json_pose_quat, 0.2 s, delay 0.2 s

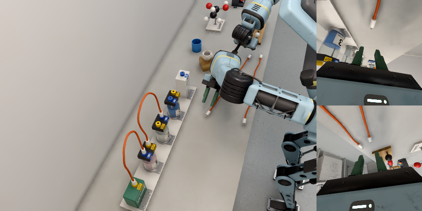R 437 -309 123, -13 -59 -80, 98 -22 0, 33. L 529 118 108, 14 63 -77, -98 21 -1, 33. Base. Camera 292 925 1103, 35 -55 -76, -91 -41 -12
{"right": {"position": [0.437, -0.309, 0.123], "rotation": [0.199, 0.740, 0.592, -0.250], "gripper": 0.033}, "left": {"position": [0.529, 0.118, 0.108], "rotation": [0.269, -0.592, 0.730, 0.212], "gripper": 0.033}, "base": [0.000, 0.000, 0.000]}

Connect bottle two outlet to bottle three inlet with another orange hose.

{"right": {"position": [0.436, -0.350, 0.069], "rotation": [0.208, 0.732, 0.593, -0.263]}, "left": {"position": [0.532, 0.105, 0.066], "rotation": [0.271, -0.587, 0.732, 0.214]}}
